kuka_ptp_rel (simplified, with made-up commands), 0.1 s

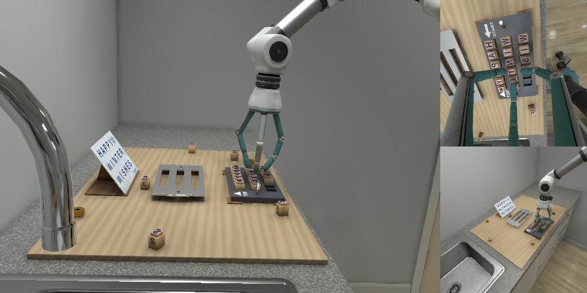R joints 27 120 -68 110 -73 45 55, 242 -579 73, 5 -3 -100, -43 90 -4, 37, tips 0 -25 199, 22 13 199, -22 13 199. Torso joints 462. Base. Camera 771 201 360, -46 -85 -25, -89 46 5

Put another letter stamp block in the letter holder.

PTP_REL {A1 -2.15, A2 -3.23, A3 4.70, A4 -4.27, A5 -0.11, A6 3.34, A7 6.63}
GRIP(37.0)
